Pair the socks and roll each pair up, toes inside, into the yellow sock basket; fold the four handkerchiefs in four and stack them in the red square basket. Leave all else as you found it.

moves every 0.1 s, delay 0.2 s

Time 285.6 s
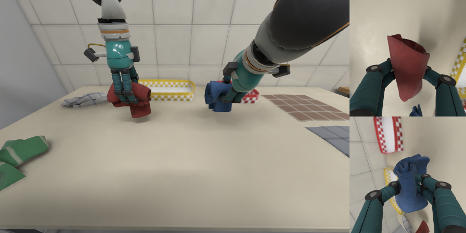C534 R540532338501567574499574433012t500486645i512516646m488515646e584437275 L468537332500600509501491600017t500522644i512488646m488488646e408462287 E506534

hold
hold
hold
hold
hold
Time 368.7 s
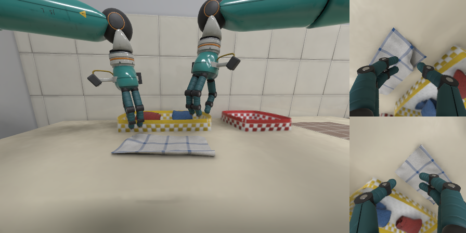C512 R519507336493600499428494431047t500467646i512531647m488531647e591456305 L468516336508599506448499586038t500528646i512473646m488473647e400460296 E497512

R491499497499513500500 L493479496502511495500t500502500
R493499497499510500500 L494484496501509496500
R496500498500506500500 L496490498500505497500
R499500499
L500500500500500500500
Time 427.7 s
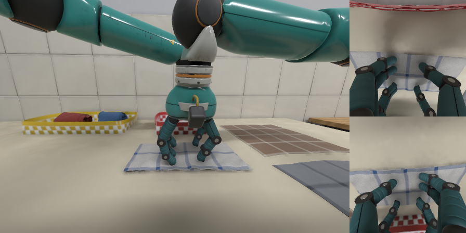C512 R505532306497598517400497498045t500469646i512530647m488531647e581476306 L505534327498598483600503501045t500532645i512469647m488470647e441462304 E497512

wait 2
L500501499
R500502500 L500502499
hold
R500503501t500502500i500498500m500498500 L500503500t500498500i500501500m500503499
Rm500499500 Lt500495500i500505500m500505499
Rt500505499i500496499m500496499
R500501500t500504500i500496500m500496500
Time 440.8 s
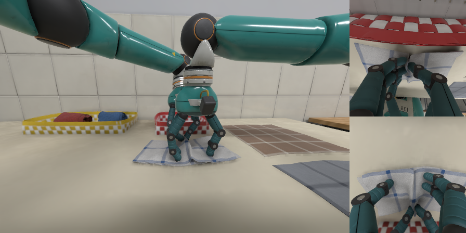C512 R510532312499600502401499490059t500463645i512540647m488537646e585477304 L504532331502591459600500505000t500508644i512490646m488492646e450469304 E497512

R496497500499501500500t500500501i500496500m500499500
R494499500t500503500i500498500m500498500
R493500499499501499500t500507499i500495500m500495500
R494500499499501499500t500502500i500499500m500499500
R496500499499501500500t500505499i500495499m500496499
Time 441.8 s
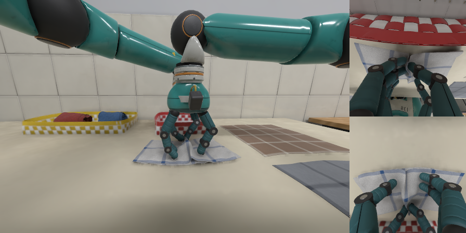C512 R506531311501600500400500492046t500468645i512532646m488531646e580477306 L504532331502591459600500505000t500508644i512490646m488492646e450469304 E497512

R500504500
R500504500
R500504500
R500504500
R501504499
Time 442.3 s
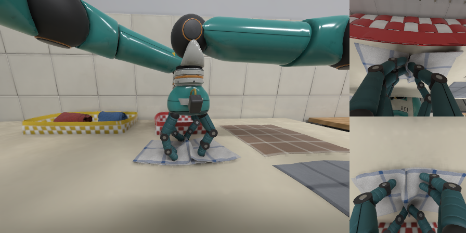C512 R506532312500600500400500492047t500467645i512532647m488532646e580477306 L504532331502591459600500505000t500508644i512490646m488492646e450469304 E497512

R500500500
hold
R500500500i500501500
hold
hold
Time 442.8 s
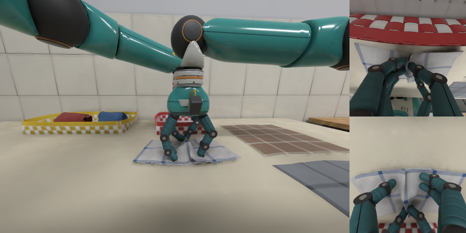C512 R506532312500600500400500492047t500467645i512532646m488532646e580478306 L504532331502591459600500505000t500508644i512490646m488492646e450469304 E497512

hold
hold
R501501500
R501503500
R500504500
Ri500500501
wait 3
Rt500504501i500496501m500496501
hold
Rt500504500i500495500m500495500
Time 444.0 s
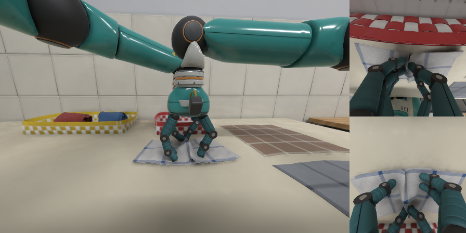C512 R506533312500600500400500492047t500467645i512532646m488531646e580478306 L504532331502591459600500505000t500508644i512490646m488492646e450469304 E497512

Rt500503499i500497499m500497499
R502503500t500508498i500493499m500493499
Rt500513497i500491498m500491498
Rt500512497i500491498m500491498
R500503499t500510497i500492498m500491498
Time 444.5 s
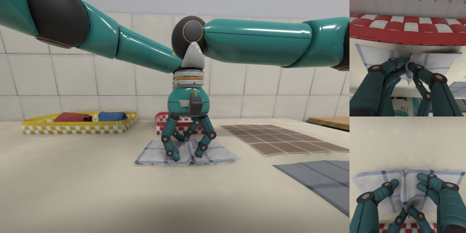C512 R506533312500600500400500492033t500475644i512525646m488525646e580478306 L504532331502591459600500505000t500508644i512490646m488492646e450469304 E497512

Rt500507498i500493499m500493499
R500502500t500505499m500494500
Rt500504500i500496500m500496500
R501503500m500497500
Rt500500501i500499501m500499501
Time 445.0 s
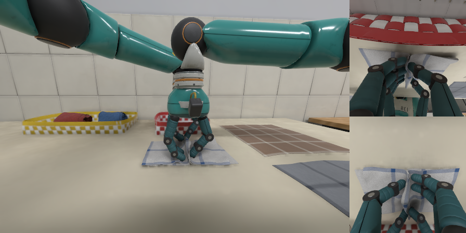C512 R506533312500600500400500492008t500488641i512514643m488513644e580478306 L504532331502591459600500505000t500508644i512490646m488492646e450469304 E497512

Rt500498502i500501502m500501502
Rt500499502i500500502m500501502
Rt500504499i500497500m500497500
Rt500506498i500495499m500495499
Rt500506498i500495499m500495499
hold
Rt500505499i500497500m500496500
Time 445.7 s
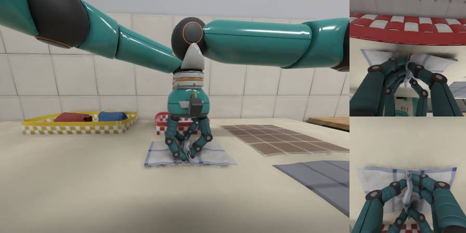C512 R506533312500600500400500492001t500492642i512510643m488509644e580478306 L504532332502591459600500505000t500508644i512490646m488492646e450469304 E497512

Ri500496500
Rm500496499
Rt500506498i500495499m500495499
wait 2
Rt500507497m500495498
Ri500495498
hold
R500502500 L500499500
R500495500503500500500 L500493500503499500500
R500486500507499500500 L500487500507498500500
R500476499510499501500 L499481499510498501500
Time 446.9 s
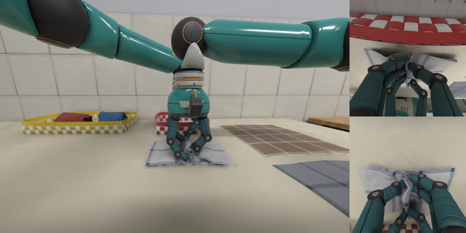C512 R506533312500600500400500492000t500493643i512508644m488507644e580478306 L504532331502591459600500505000t500508644i512490646m488492646e450469304 E497512

R500472499511499502500 L499479498511497501500
R500474499510499501500 L500481499510497501500
R500476499508499501500 L500482499508498500500
R500473500504498500500 L499476500504497500500
R501467502501497500500 L498467501501496500500t500492496
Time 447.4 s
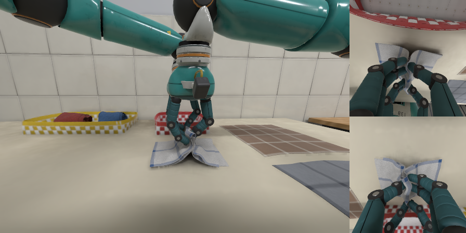C512 R506522312499599516400500490000t500493643i512508644m488507644e581471306 L504523331503597475600500509000t500508644i512490646m488492646e442459304 E497512

R501463502500496500500 L498464501500495500500
R501463502500495500500 L498464501500495500500i500506498
R501467502500494500500 L497467501500494500500
R502472503500492499500 L497471502500493500500
R504479505500490498500 L496479503500490499500
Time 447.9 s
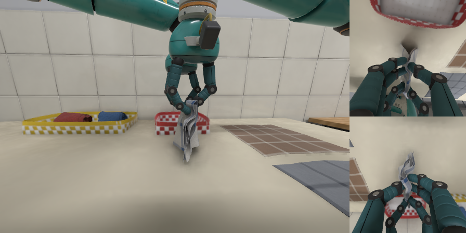C512 R507504312497598520401500484000t500494642i512508644m488507645e582462306 L503506332504598480599499517000t500508644i512490646m488492646e439450303 E497512

R504486507500487499500 L495487503500487499500
R505493508501485498500 L494493504500485499500
R505496509501484498500e509498497 L494496504500484498500
R505497510501483498500e509499497 L494498504501483498500
R505498510501483498500e508499497 L494498504501482498500
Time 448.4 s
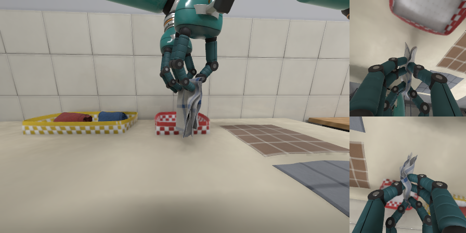C512 R509494315495598520407503464000t500494643i512508644m488507645e583457304 L501496333509598482593498537000t500508644i512491646m488493645e435445301 E497512

R505498510501483498500e508500497 L494497504501483498500
R505498511501483498500e506502498 L495497503501483498500
R505498511502483499500 L495498503501483498500
R504499510502483499500 L494499502501483499500m500506498e486494495
R504496511502483499500 L495496502502483499500
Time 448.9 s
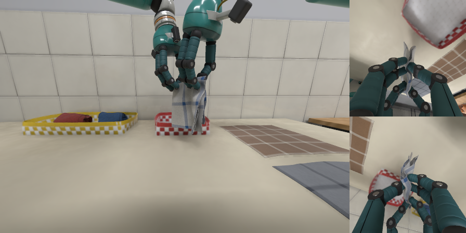C512 R514498325492598520423507436000t500494642i512508644m488507645e590462307 L501499340518598488576494564000t500508644i512491646m488493645e430448304 E497512

R504498511502483498500 L496498502502483498500
R504499512502483498500 L496499502502483498500
R503498512502483499500i500495499 L496497501502483499500
R503497512502483499500 L497497501502483499500
R503497512502483499500 L497498501502483499500
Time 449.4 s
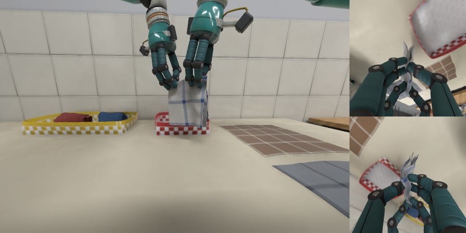C512 R516497331488597520447511416000t500494643i512507644m488507645e593463307 L498498341523597498552489585000t500508644i512491645m488493645e423445302 E497512

R502498512502483499500m500494498 L497498501502483499500
R502498513502483499500t500507497i500495498 L498497501502483500500
R501498513502483500500 L499497500502483500500
R501498513502483500500 L499498500502483500500
R501498512502483500500 L499498500502483500500
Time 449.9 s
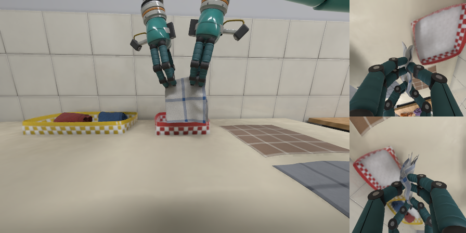C512 R517495337484597519477515404000t500493643i512507645m488507645e594464306 L497497342524597509523485596000t500508644i512492645m488493645e419442299 E497512

R501498512502484500500 L499498501502484500500i500505498
R500499507501490500500 L499499501501490500500
R500499503501496500500
hold
L500500499
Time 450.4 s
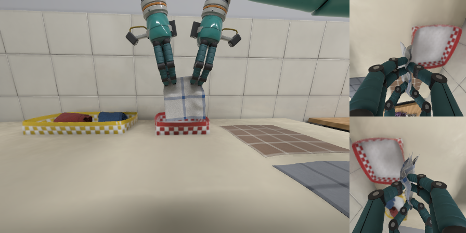C512 R517494343479596516504517402000t500493643i512507645m488507645e593465306 L497496343520596518496482598000t500508644i512492645m488493645e419438298 E497512

hold
hold
hold
R500500516504500500500 L500500517504500500500e505499501
R500500533507500500500 L499500533508500500500e508501503
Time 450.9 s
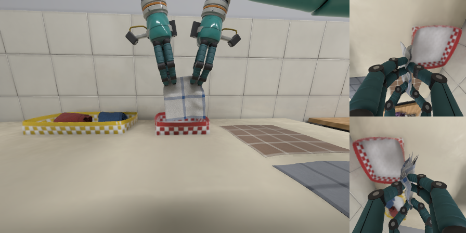C512 R517494343479596517505518402000t500493643i512507645m488507645e593465306 L497496342520596518495482598000t500508644i512492645m488493645e419438298 E497512

R500501540509500500500 L499500541509500500500e510504505
R499500540510500500500 L499499541509500500500
R499500540510500500500 L499499540510500500500
R500500540510500501500 L499500540510499500500
R500501539510500501500 L499501540510499501500
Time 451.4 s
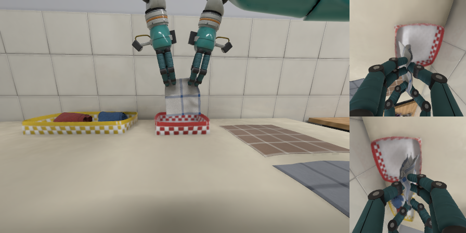C512 R517494359479594528505530405000t500493643i512507645m488507645e590466308 L496495358520594529496471596000t500508644i512492645m488493645e423439299 E497512

R499503538510500500500 L499502539510500501500
R499505537509500500500 L499504537510500500500
R498507536509500501500 L498507536509500500500
R498509535509500501500 L498509536509500500500
R499510534509500500500e490503503 L499509535508500500500
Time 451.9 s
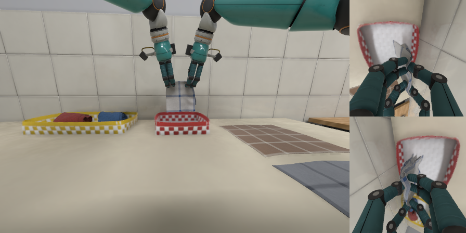C512 R516495380478588543505545411000t500493643i512507645m488507645e584467310 L496496379519587545496455589000t500508644i512492645m488493645e430444303 E497512

R499511531508500500500e488504504 L499510531508500500500
R499511527507500501500 L499511526507500500500
R499513519505500501500t500508497 L499512519505500500500
R500515512 L500514512503500500500
R499514505i500494498 L500514505
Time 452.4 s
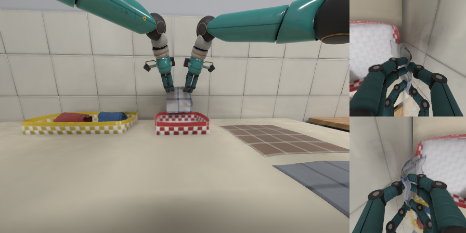C512 R515499398477580555504557418000t500493643i512507645m488507645e578471312 L495501397518581556496443582000t500508644i512492645m488493645e437452306 E497512

R500514499m500493498 L500514500
R500514495499500500500 L500513496499500500500
R501513493498500500500t500508496m500493497 L499513493498500500500
R500512490497500500500i500493498m500493497 L499513490497500500500
R501512488496500500500t500509496 L500513489496500500500
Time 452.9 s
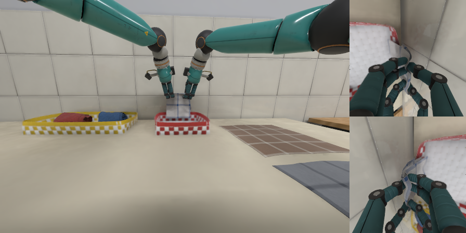C512 R515507400477580556504558419000t500493644i512507645m488507646e577475312 L495509399518579558496442581000t500508644i512492645m488493645e438456307 E497512

R501512487495500500500 L501512488495500500500
R500512487495500500500i500493497m500492497 L500512487494500500500
R500513487495500500500 L500513487494500500500
R501514487494500500500 L500514487494500499500
R501513487494500500500 L501514487494499499500
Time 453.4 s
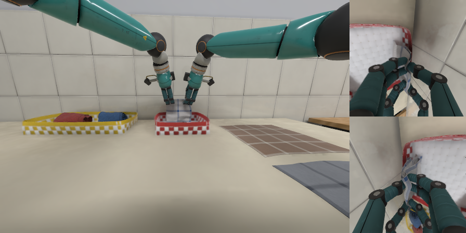C512 R515514394477583550504552415000t500493644i512507646m488507646e580478311 L495516393518584552496448585000t500508644i512492645m488493645e436458307 E497512

R501513487494500499500 L500514486494500500500
R501513487494500499500 L500514486495500500500
R501514487494500500500 L500513487495500500500e498500500
R501514486494500500500 L501513487494500500500
R501513486494500500500 L501513487494500500500
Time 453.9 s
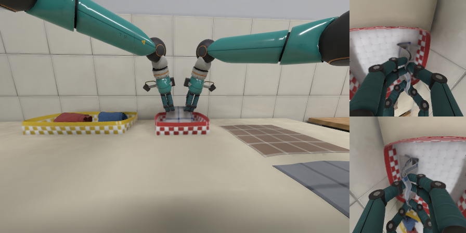C512 R515521387478588541504543410000t500493644i512507645m488507646e582480311 L495523385519588543495457590000t500508644i512492645m488493646e433460307 E497512

R501513487494500500500e503501499 L501514487494500500500
R501514487494500500500 L500514487494500500500
R501513487494500499500 L500514486494500500500
R500513487495500499500 L500513487494500499500
R500508492497500500500 L500508492
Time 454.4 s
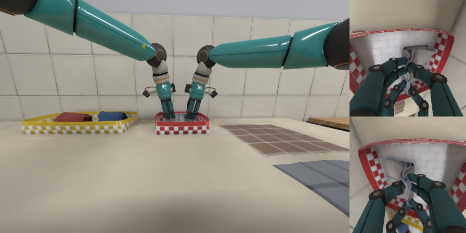C512 R514524375478592531504533406000t500493644i512507645m488507646e581478306 L493526374519592533495467594000t500508644i512492645m488493646e430456303 E497512

L500502498499500500500
L500500500
hold
hold
R500501498497500500500 L499501498497500500500
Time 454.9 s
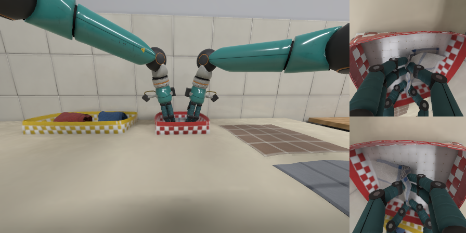C512 R514528371478594527504528404000t500493644i512507645m488507646e581479305 L493529370520594528495472596000t500508644i512492645m488493646e430458303 E497512

R500501495495500500500 L500502496495500500500
R500502495494500500500 L501502495494500500500
R500502495494500500500 L501502495493500499500
R500502495493500499500 L500502495493500499500
R500502495494500499500 L500502495494500500500
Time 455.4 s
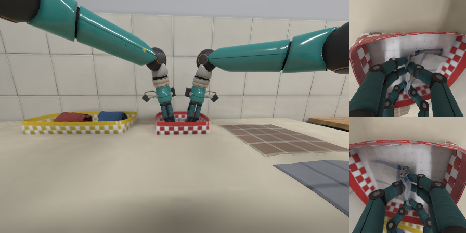C512 R514528369478595521504522403000t500493644i512507645m488507646e580479306 L493530368520595523495478597000t500508644i512492645m488493646e431459303 E497512

R501501497496500500500 L500501497
hold
hold
hold
Rt500508496i500494497m500493497 Lt500494497i500504498m500505498
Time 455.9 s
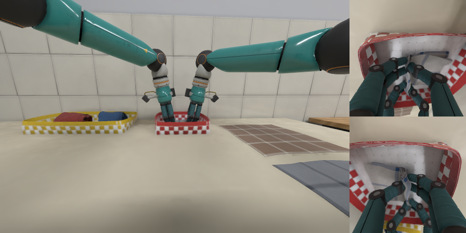C512 R514529367478597513504514401000t500493644i512507645m488507646e578479306 L493531366520597515495486599000t500508644i512492645m488493646e432461304 E497512

Rt500501499i500500499m500499499 Lt500499499i500500499m500500499
Rt500494501i500506501m500505500 Lt500506501i500495501m500494501
Rt500491502i500507502m500507501 Lt500508502i500494502m500493501
Rt500491502i500507502m500507501 Lt500508502i500494502m500493502
Rt500495501i500504501 Lt500504501i500497501m500496501
Rm500502500
hold
R500501499499500500500 L500500498498500500500
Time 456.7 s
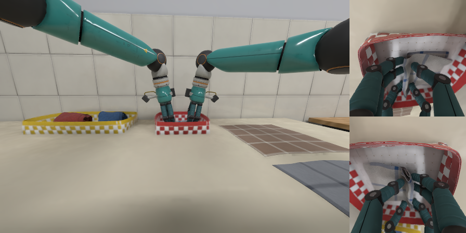C512 R514529367479597513504514401013t500484646i512514647m488514647e578479306 L493531366520597515495486599013t500516646i512486647m488486647e432461304 E497512

R500501496496500499500 L500500496495500500500
R500500494493500499500 L501500495493500500500
R500500494492500500500 L501501495493500500500
R501500495492500500500 L500501495493500500500
R500500494492500499500 L500500494492500499500
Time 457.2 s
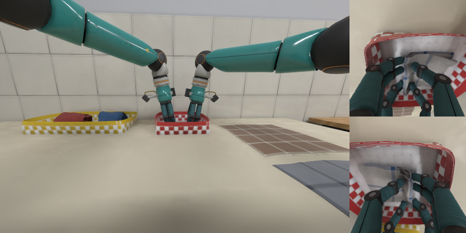C512 R514529366479598506504507400014t500484646i512515647m488515646e576479307 L494531365520598508495493600013t500516646i512486647m488485647e434461304 E497512

R500500494493500499500 L500500494492500499500
R500501494493500500500 L500501494493500500500
R500500494493500500500 L501501494493500500500
R500500494492500500500 L500500495493500500500
R500497496494500499500 L500497496494500500500
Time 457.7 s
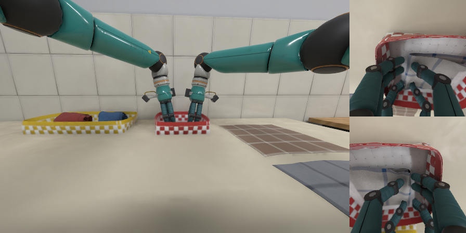C512 R514529362480598493504493400014t500484646i512515647m488515646e572479308 L494531361521598494495507600013t500516646i512486647m488485647e438464304 E497512

R500492498 L500492498
R500488500 L500488499
R501487500 L500487499
R501486500501500500500t500496500i500504500m500504500 L499485499501500500500t500504500i500496500m500496500
R502483499503500501500 L498482499503500500500
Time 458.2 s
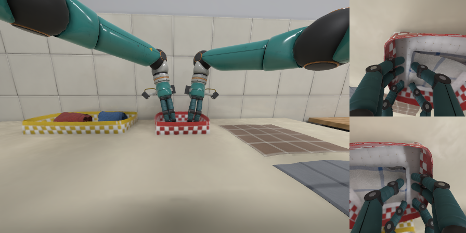C512 R514526361480597486505487401014t500484646i512515647m488515646e569477308 L494527359521597488495513599013t500516646i512486647m488485647e441464304 E497512

R503480498505500501500t500493500i500508500m500508500 L497480498505500500500t500507500i500493500m500493500
R504479498506500500500m500506500 L497480497506500500500t500506500i500494500
R503479498506500500500t500494500i500507500m500507500e513488498 L496480497506500500500t500506500i500493500m500494500
R503480498506500500500t500494500i500506500m500506500e514487497 L496480498506500500500t500506500i500494500m500494500
R504480499506500500500t500493500i500507500m500507500 L496480497505500500500t500506500i500494500m500493500
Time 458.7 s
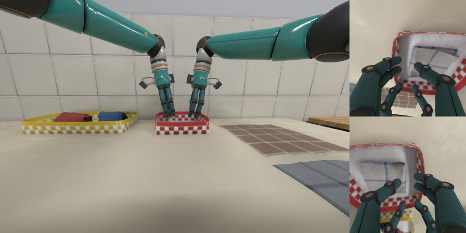C512 R516516360480598494505495400028t500477646i512522647m488522646e574473308 L493517359521598496495506600027t500523646i512479647m488479647e435457304 E497512

R504480498505500501500t500493500i500506500m500507500 L497480497505500500500t500507500i500493500m500493500
R503484499504500501500 L497484498504500500500
R501492500
Rm500501500 L500499500
L500500500500500500500
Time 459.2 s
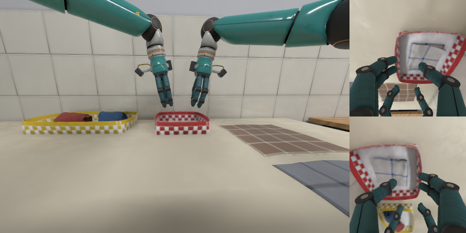C512 R517506359479598503504504400045t500468646i512530647m488531647e581468306 L491508358521598505495496600045t500532646i512470647m488470647e427449301 E497512

L500500500
R500500499
hold
hold
L486500492500501501500
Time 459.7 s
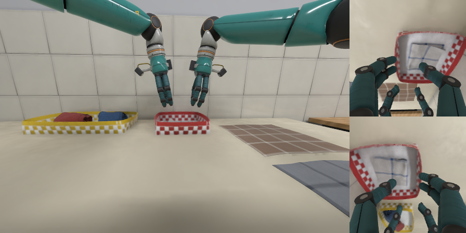C512 R517506359479598503505504400046t500468646i512530647m488531647e580468306 L491508358521598505495496600046t500532646i512469647m488469647e427449301 E497512

L471499483500501502500
L463498479500500503500
L463498479499500503500e464490485
L464498480499501502500e467491485
L465498480499501502500e468494484
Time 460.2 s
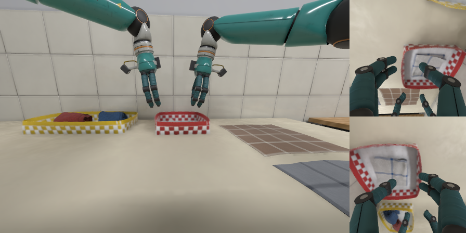C512 R517506359479598503505504400046t500468646i512530647m488531647e581468306 L479507351518598505496496600046t500532646i512469647m488469647e416447298 E497512

L464499480499501503500e470495483
L464498480499501503500
L465498480
L465498480499500502500
L464499479499500503500
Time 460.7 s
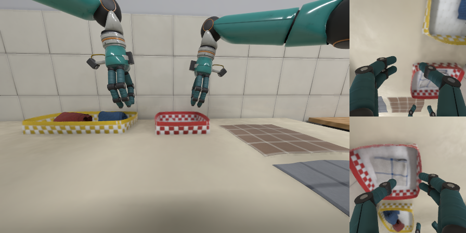C512 R517506359479598503505504400046t500468646i512530647m488531647e581468306 L459506340514599504497497600046t500532646i512469647m488469647e399443289 E497512

L465499479499501503500
L465498480499501503500
L464498480
L464498480499500502500e479496473
L465499480499501503500
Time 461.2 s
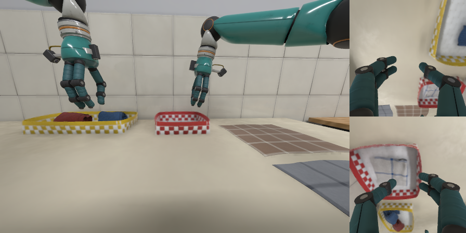C512 R517506359479598503505504400046t500468646i512530647m488531647e581468306 L440505329509600503498497600046t500532646i512469647m488469647e384443276 E497512

L465498480499501503500
L464499480
L465498480499500502500
L465499480499501503500
L465499480499501503500
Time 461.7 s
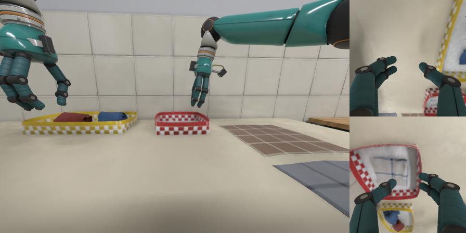C512 R520511363479598503505504400046t500468646i512530647m488531647e583473311 L423509322506600502499498600046t500532646i512469647m488469647e375447265 E497512

L464499479499501503500
L465499479
L465500478499500502500
L465501478499500502500
L466502477
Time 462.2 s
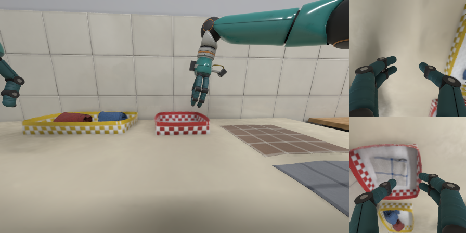C512 R520511363479598503505504400046t500468646i512530647m488531647e583473311 L405509311501600501500499600046t500532646i512469647m488469647e368449248 E497512

L467502475500501500500
L466502475
L466503475e498508465
L466504475
L467504475
